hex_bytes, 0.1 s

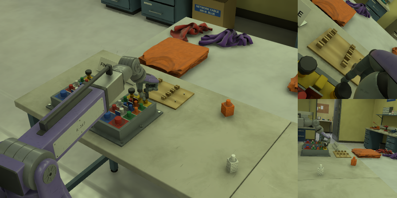R -43 1015 1464, -1 100 -1, 62 2 79, 7, tips 8 29 123, 22 66 123, 6 36 81, -8 30 75, -18 32 65. Base. Camera 1115, -2 58 82, 100 3 0

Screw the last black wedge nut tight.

800800800800800800FFF80D7FE8037F4806801800800800800800800800800800800800800
